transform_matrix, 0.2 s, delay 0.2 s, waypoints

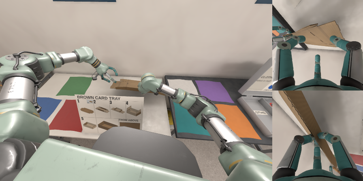R 569 65 956, 47 17 -86, -61 77 -18, 0, tips 0 -7 146, 7 5 146, -6 1 146. L 581 303 1015, 12 -51 -85, -17 83 -53, 76, tips 0 46 147, 40 -23 147, -40 -23 147. Base. Head 12 50. Camera 103 19 1504, 63 13 -77, 21 -98 0
right matrix: -0.637 -0.610 0.472 0.569 -0.611 0.772 0.173 0.065 -0.470 -0.178 -0.865 0.956; gripper: 0.000; thumb: 0.000 -0.007 0.146; index: 0.007 0.005 0.146; middle: -0.006 0.001 0.146
left matrix: -0.978 -0.174 0.119 0.581 -0.211 0.833 -0.512 0.303 -0.009 -0.526 -0.851 1.015; gripper: 0.076; thumb: 0.000 0.046 0.147; index: 0.040 -0.023 0.147; middle: -0.040 -0.023 0.147
base: 0.000 0.000 0.000
head: 0.208 0.873

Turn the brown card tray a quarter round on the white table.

right matrix: -0.607 -0.586 0.536 0.575 -0.642 0.760 0.103 0.072 -0.468 -0.282 -0.838 0.966; gripper: 0.036; thumb: 0.000 0.018 0.128; index: -0.023 -0.018 0.117; middle: 0.026 -0.015 0.116
left matrix: -0.978 -0.178 0.112 0.578 -0.211 0.826 -0.522 0.322 0.000 -0.534 -0.845 1.038; gripper: 0.077; thumb: 0.000 0.047 0.146; index: 0.039 -0.023 0.146; middle: -0.040 -0.023 0.146
head: 0.206 0.872
